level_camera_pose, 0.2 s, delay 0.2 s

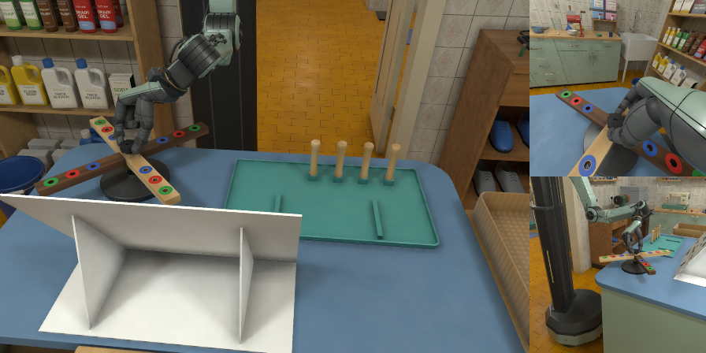R -308 521 802, -29 88 -39, -80 0 60, 18, tips 18 30 148, 20 80 150, 8 54 76, -13 52 67. Camera 1480, 0 61 79, 100 0 0
R423630451471588461420500560018t500500500i500500500m500500500r500500500

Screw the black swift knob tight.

R423630451468588466425499567003t504518496i502486497
